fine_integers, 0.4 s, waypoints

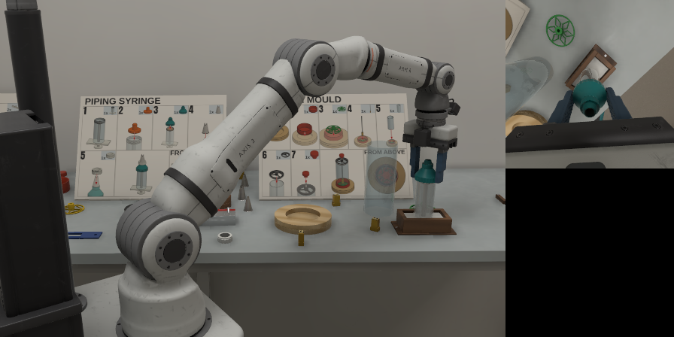R 739 22 996, 0 -1 -100, 20 -98 1, 51. Base. Camera -260 -798 1405, 51 80 -30, 84 -54 -1
73855,2169,99576,31185,3218,36,5109,0,0,0

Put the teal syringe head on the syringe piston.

73870,2166,99445,31179,3477,88,6271,20,1,-3
